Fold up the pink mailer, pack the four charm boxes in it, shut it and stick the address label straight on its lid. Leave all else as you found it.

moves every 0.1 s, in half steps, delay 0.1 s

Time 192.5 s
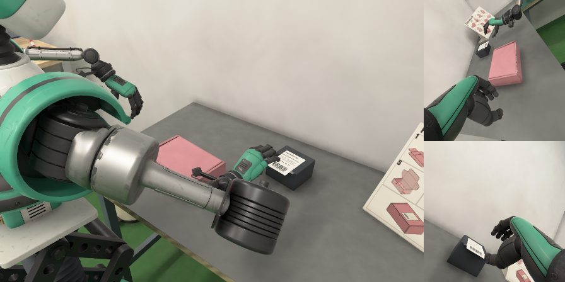C534 R540646438562554557540416537041t515519625i521575625m504575626r488576621l472578609e516591334 L425638497500600500404500526028t515475624i521432625m504432625r487431621l472430609e324579481

R533558530t500505499i500495500m500495500r500496500l500495500
R537550534t500505499i500499500m500499500r500495500l500495500e494524549
R538532535t501514497i499494499m500496499e495514545
R536516532t500501500i500499500m500499500
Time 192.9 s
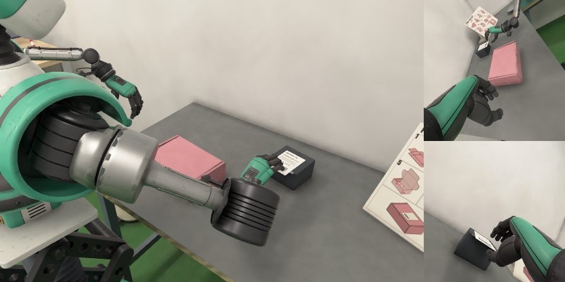C534 R546657444561554557540416537028t515526624i521569625m504569626r488570621l472571609e515597343 L426638497500600500404500526028t515475624i521432625m504432625r487431621l472430609e324579481

R529508525t501507498i500494499m500496499
R518504513t499493501i500501500m500499500
hold
Ri500503501m500501501
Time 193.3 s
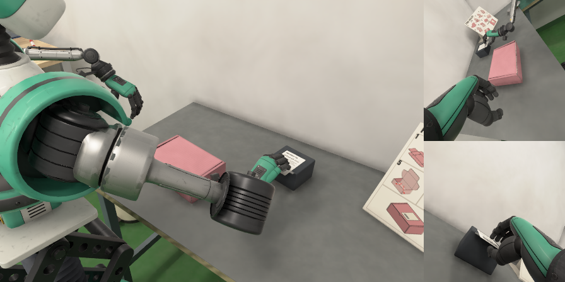C534 R552660450562554557540416537018t516533623i521565625m504566625r488568621l472570609e514599349 L425638497500600500404500526028t515475624i521432625m504432625r487431621l472430609e324579481

R500498500
R500498500
hold
Rt500502501i500497500m500496500r500498500l500497500
Rt500504501i500494500m500494500r500496500l500495500
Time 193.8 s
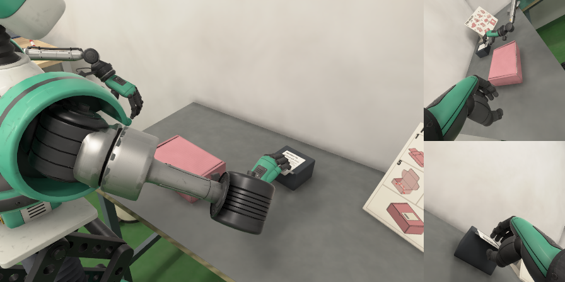C534 R552660450562554557540416537025t515526624i521567626m504566626r488567621l472569609e514599349 L425638497500600500404500526028t515475624i521432625m504432625r487431621l472430609e324579481

Rt500505500m500494500r500496500l500495500
Rt500507500i500494500m500494500r500496500l500494500
Rt500506500i500494500m500494500r500496500l500494500
Rt500505500i500494500m500494500r500496500l500494500
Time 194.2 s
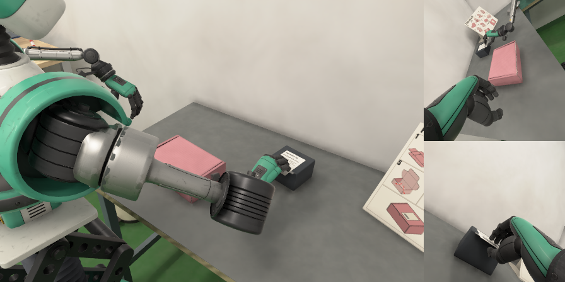C534 R552660450562554557540416537010t515534625i521559626m504558626r488562621l472562609e514599349 L425638497500600500404500526028t515475624i521432625m504432625r487431621l472430609e324579481

Rt500506500i500494500m500494500r500496500l500494500
Rt500506499i500494499m500494499r500496500l500494500
Rt500506500i500494500m500499499r500496500l501495500
Rt501505498i500497499m500497498r500493500l501493500
